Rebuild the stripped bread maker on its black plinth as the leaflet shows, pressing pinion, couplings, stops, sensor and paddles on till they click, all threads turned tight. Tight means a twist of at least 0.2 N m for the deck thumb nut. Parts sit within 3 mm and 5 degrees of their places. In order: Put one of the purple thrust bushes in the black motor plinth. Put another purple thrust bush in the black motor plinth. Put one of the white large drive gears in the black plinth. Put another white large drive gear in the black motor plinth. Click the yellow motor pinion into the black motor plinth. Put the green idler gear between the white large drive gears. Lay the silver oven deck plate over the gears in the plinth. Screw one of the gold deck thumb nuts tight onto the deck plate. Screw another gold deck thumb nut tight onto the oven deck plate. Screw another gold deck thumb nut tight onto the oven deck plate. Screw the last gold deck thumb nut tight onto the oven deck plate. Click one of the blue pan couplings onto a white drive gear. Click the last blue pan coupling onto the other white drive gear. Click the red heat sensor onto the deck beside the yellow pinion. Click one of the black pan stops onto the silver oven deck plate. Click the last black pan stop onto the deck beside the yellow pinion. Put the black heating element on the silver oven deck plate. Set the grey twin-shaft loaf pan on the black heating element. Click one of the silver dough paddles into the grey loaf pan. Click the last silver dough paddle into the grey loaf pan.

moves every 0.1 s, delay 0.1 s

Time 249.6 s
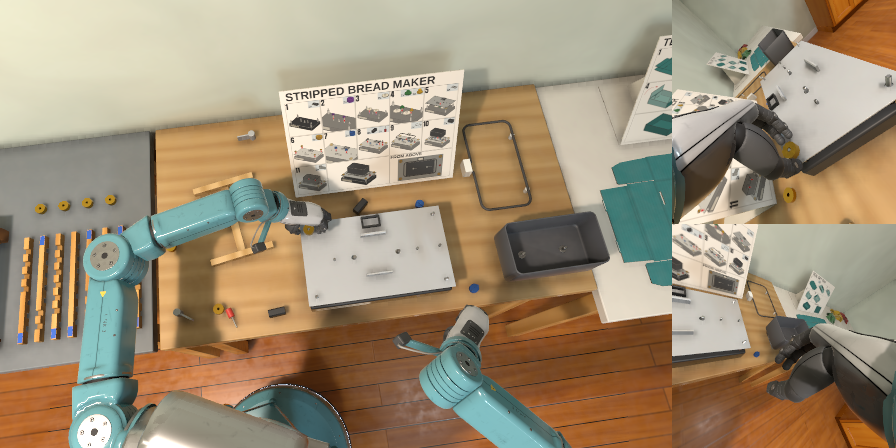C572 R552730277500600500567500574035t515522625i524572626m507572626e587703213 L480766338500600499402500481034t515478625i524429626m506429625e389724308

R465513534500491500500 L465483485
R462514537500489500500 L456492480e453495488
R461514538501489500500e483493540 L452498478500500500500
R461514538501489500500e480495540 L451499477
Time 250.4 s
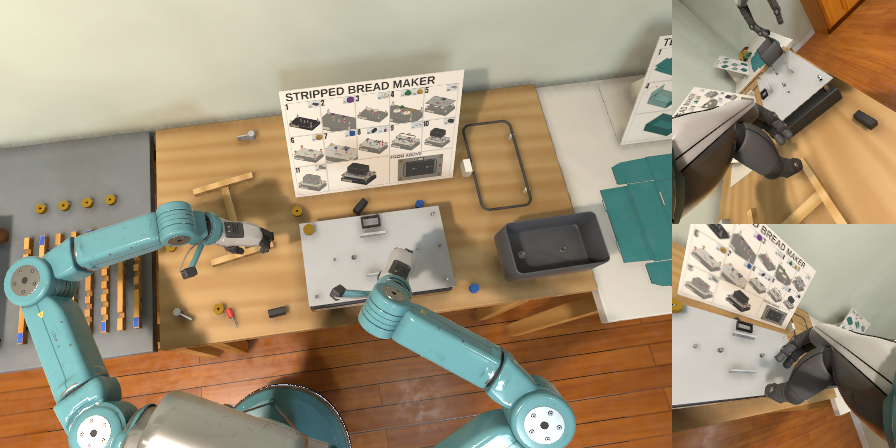C572 R521742308500600499543501590038t515520625i524573626m507573626e570699247 L444760322500600501402500480034t516478625i524429626m506429625e351723292

R462514538501489500500 L452500478
R462514539501489500500 L454500479
R461514539501490501500e467508529 L463500483
R461514539501490501500e465509527 L473500488
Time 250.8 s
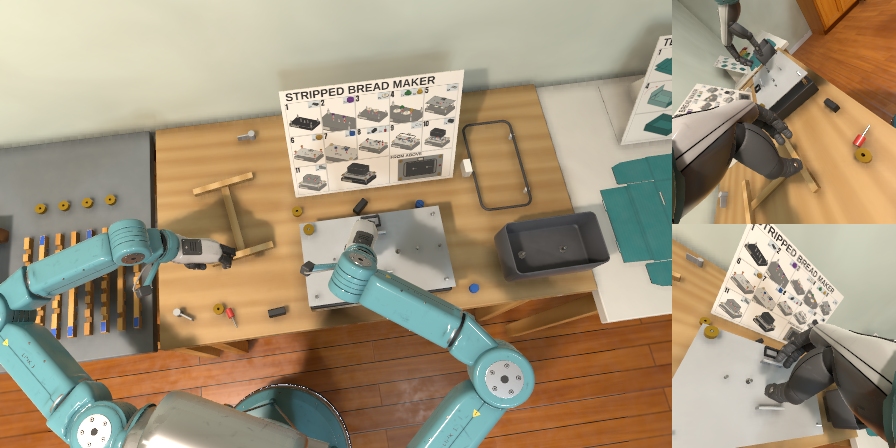C572 R505748324501600499528501596038t515520625i524573626m507573626e557702261 L424759313500600501402500480034t516478625i524429626m506429625e336723276

R462514539501489500500e463510525 L485500493
R462514539501489500500e461512523
R462514540501489500500e459512520
R462514540501489501500 L500500500500500500500
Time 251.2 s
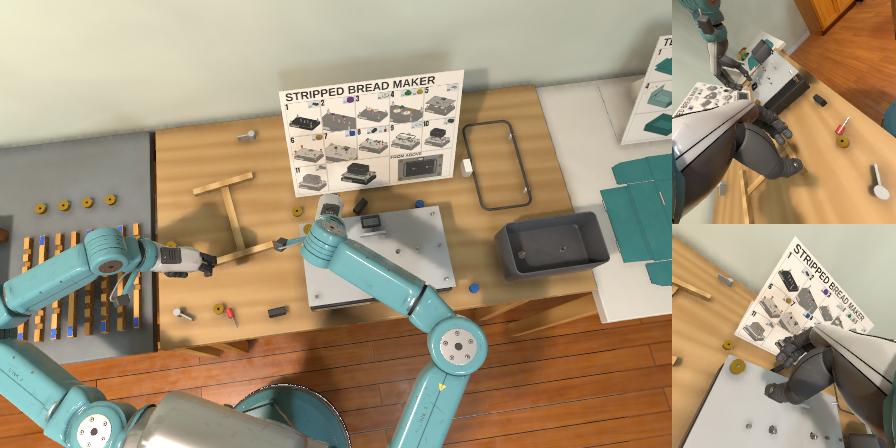C572 R488754341500600499513501599038t515520625i524573626m507573626e540707271 L419759311500600500402500480034t516478625i524429626m506429625e334722273

R464519537501490501500
R467526534501491500500 L500500500
R475535526502493500500
R485543516502495500500e479534504
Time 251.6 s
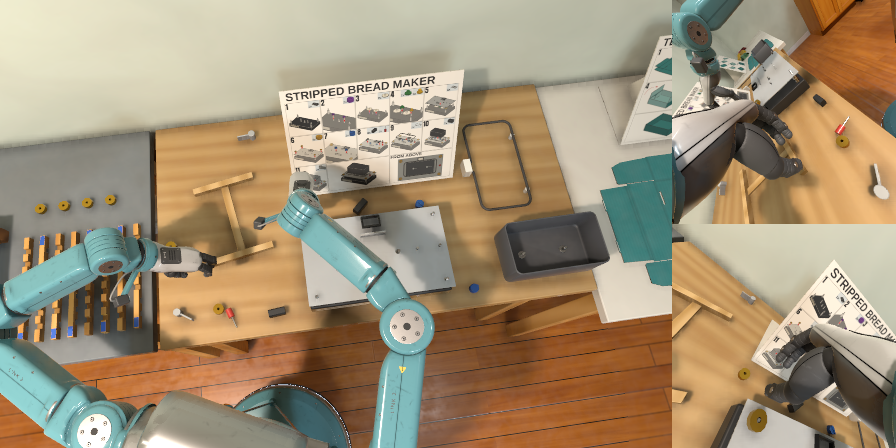C572 R474764355500600499499501600038t515520625i524573626m507573626e521716277 L419759311500600500402500480034t516478625i524429626m506429625e334722272

R495541507
R499532502
R501518501
hold
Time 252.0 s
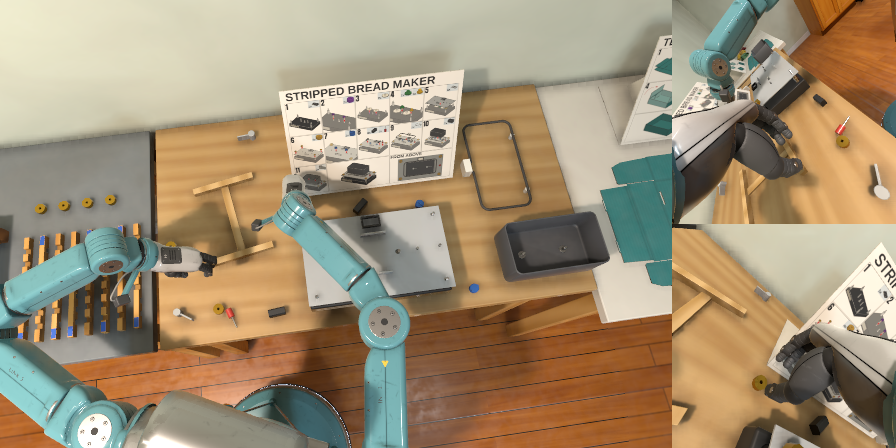C572 R471779358500600500496500600038t515520625i524573626m507573626e519726277 L419759311500600500402500480034t516478625i524429626m506429625e334722272

hold
R500500500
hold
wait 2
R500507500
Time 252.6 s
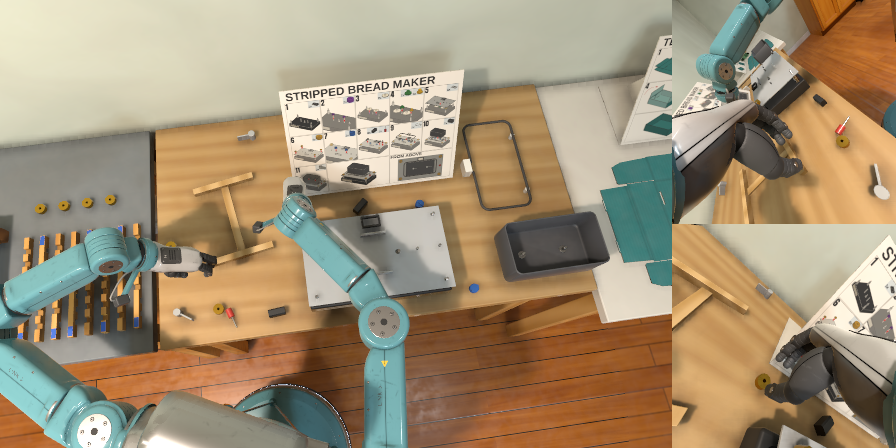C572 R471780358500600500496500600038t515520625i524573626m507573626e519726277 L419759311500600500402500480034t516478625i524429626m506429625e334722272

R501515500
R501522500
R501524500e498518498
R500519500
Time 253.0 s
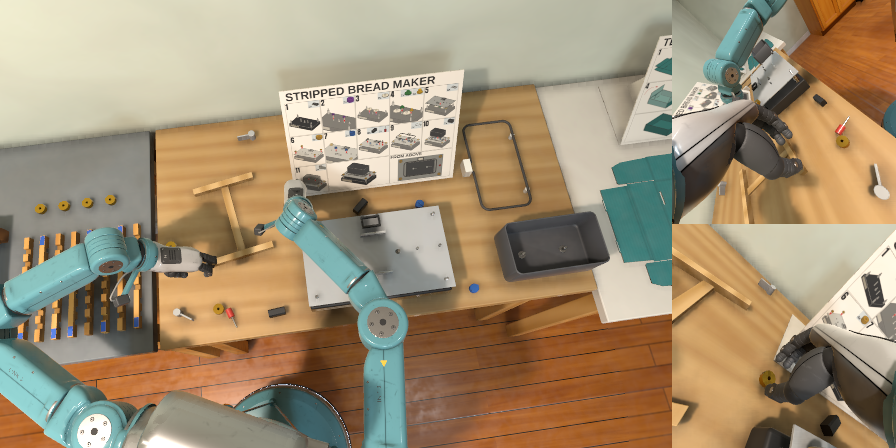C572 R472787358500600500496500600038t515520625i524573626m507573626e518731277 L419759311500600500402500480034t516478625i524429626m506429625e334722272

R500512500
R500505500
hold
hold
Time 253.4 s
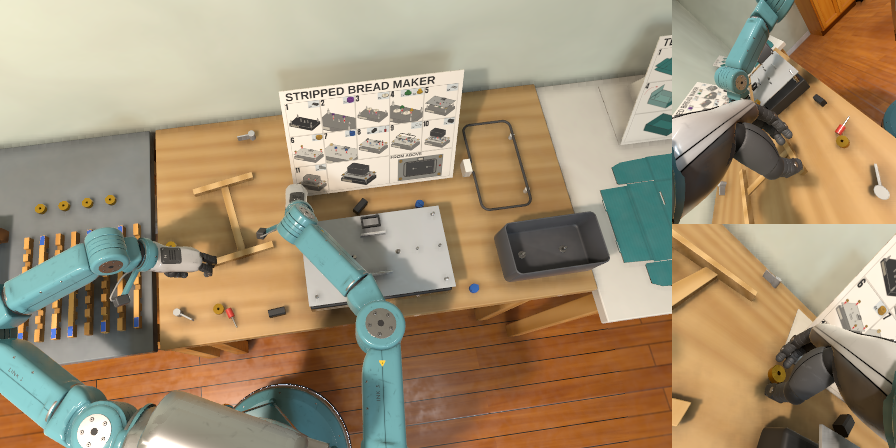C572 R472791358500600500496500600038t515520625i524573626m507573626e518733277 L419759311500600500402500480034t516478625i524429626m506429625e334722272

Rt500505500i500496500m500497500
Rt500507500i500494500m500494500
Ri500494500
Rt500506500i500494500m500494500
Rt500505500i500494500m500494500
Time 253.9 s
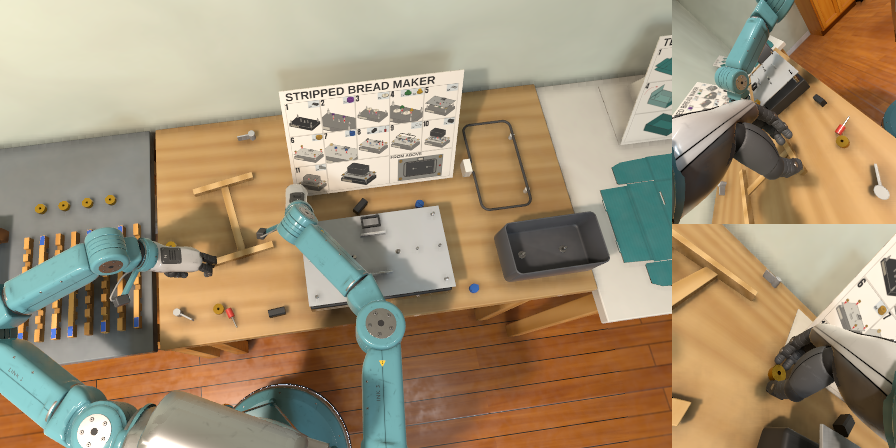C572 R472791358500600500496500600026t516526625i524567626m507568626e518733277 L419759311500600500402500480034t516478625i524429626m506429625e334722272

Rt499505500i500494500m500494500
Rt499500500i499498500m500494500
Rt500505499i499497499m500498499
Rt501510497i499496498m500497498
